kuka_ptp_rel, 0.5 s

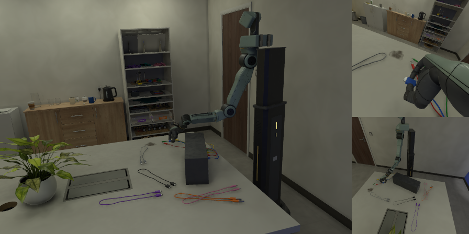R joints -63 18 72 -37 -68 97, 459 499 814, 12 34 -93, 94 -33 0, 6, tips 22 37 128, 24 72 131, 8 54 75, -13 52 67. Torso joints 723. Base. Camera -1241 1668 1574, 78 -57 -26, -60 -80 -5

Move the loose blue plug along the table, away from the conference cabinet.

PTP_REL {A1 -0.08, A2 -0.15, A3 1.06, A4 0.17, A5 -0.77, A6 -0.50}
GRIP(0.0)
SET_torso({t1 -42.2})
